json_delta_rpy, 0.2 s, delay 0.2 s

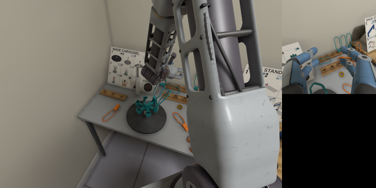R 787 -227 279, 49 -78 -39, -86 -50 -8, 59, tips 18 -37 146, 18 38 146, -18 38 146, -18 -37 146. Base. Head -19 44. Camera 252 163 698, 68 -23 -69, -32 -95 0

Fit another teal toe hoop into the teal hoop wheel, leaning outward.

{"arm": {"position": {"x": 8.9, "y": -41.4, "z": -24.4}, "rotation": {"roll": 0.5, "pitch": 1.1, "yaw": 2.5}, "grip": 0.48}}
